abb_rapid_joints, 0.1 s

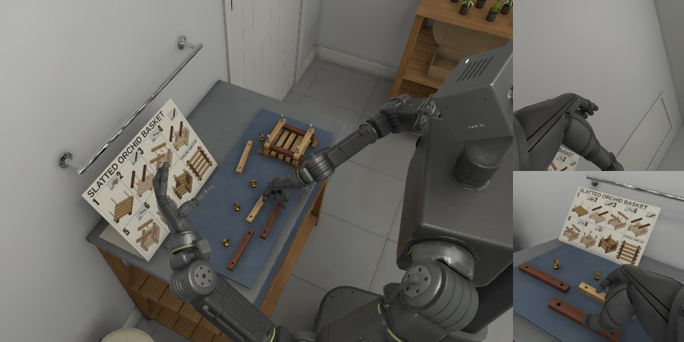R joints 16 49 -54 114 8 -46 85, 449 -137 85, 9 43 -90, 99 -15 3, 24, tips 13 14 104, 13 64 105, 5 37 62, -8 33 55, -18 33 49. L joints 33 23 -6 100 104 -45 29, 567 116 510, -7 -99 15, -95 2 -30, 81, tips 13 10 103, 18 -89 104, 3 -89 105, -11 -90 102, -24 -88 86. Torso joints 804. Base. Camera 280 551 1195, 19 -57 -80, -95 -30 0
T_ROB_R: MoveAbsJ [16.0,49.0,-54.4,113.7,8.3,-45.7,85.3], vmax, fine, tool0;
T_ROB_R: g_MoveTo 24.0;
T_ROB_R: Set_thumb [12.9,13.9,104.3];
T_ROB_R: Set_index [12.8,64.3,105.4];
T_ROB_R: Set_middle [5.1,36.8,62.5];
T_ROB_R: Set_ring [-8.4,33.4,55.1];
T_ROB_R: Set_little [-18.3,33.0,49.1];
T_ROB_L: MoveAbsJ [32.7,22.5,-5.8,99.8,103.7,-44.7,29.2], vmax, fine, tool0;
T_ROB_L: g_MoveTo 80.6;
T_ROB_L: Set_thumb [12.6,10.3,103.3];
T_ROB_L: Set_index [17.8,-89.0,104.3];
T_ROB_L: Set_middle [3.3,-89.5,105.3];
T_ROB_L: Set_ring [-10.6,-90.1,102.1];
T_ROB_L: Set_little [-23.6,-87.9,85.7];
Set_torso [804.4];
Set_base [0.0,0.0,0.0];

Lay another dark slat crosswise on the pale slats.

T_ROB_R: MoveAbsJ [13.5,43.9,-54.0,107.7,4.8,-38.9,86.9], vmax, fine, tool0;
T_ROB_R: g_MoveTo 23.8;
T_ROB_R: Set_thumb [12.9,13.6,104.3];
T_ROB_R: Set_index [12.8,64.1,105.4];
T_ROB_R: Set_middle [5.3,36.9,61.7];
T_ROB_R: Set_ring [-8.6,33.5,54.3];
T_ROB_R: Set_little [-17.8,33.1,49.7];
Set_base [-0.1,0.1,0.0];
